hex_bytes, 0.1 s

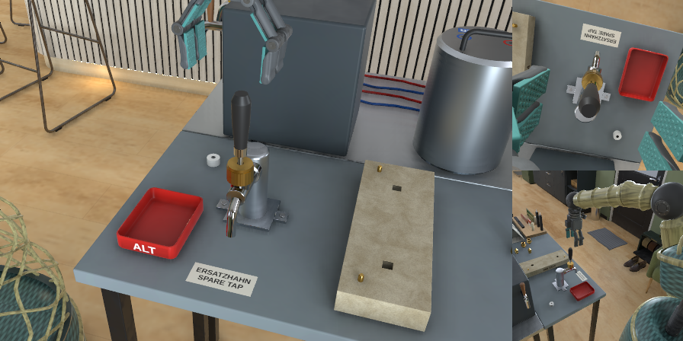R -22 275 606, 0 100 -1, -94 0 35, 92. Camera 595, 2 59 81, 100 -3 0

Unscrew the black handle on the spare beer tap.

7F47FF8087FD803A166ED
